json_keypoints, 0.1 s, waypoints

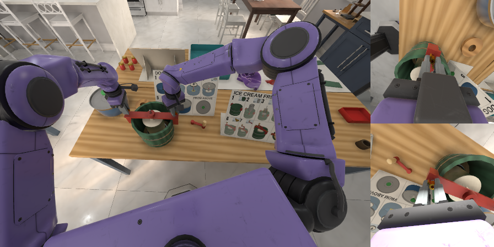R 509 -77 231, 0 1 -100, -30 95 1, 15. L 590 166 234, 0 1 -100, 98 -19 0, 15. Base. Head -16 58. Camera 117 -19 739, 52 -15 -84, -28 -96 0
{"right": {"points": [509.9, -77.4, 350.5, 514.6, -93.4, 230.4, 504.1, -59.7, 230.7]}, "left": {"points": [590.0, 165.4, 353.7, 606.8, 162.8, 233.6, 572.8, 169.5, 233.7]}, "base": [0.0, 0.0, 0.000], "head": [-0.279, 1.004]}

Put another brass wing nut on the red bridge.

{"right": {"points": [510.5, -76.1, 340.6, 512.6, -85.4, 220.6, 506.6, -66.2, 220.7]}, "left": {"points": [589.4, 166.3, 344.4, 599.8, 164.3, 224.5, 580.0, 168.2, 224.4]}, "base": [-0.2, 0.0, 0.000], "head": [-0.273, 1.003]}
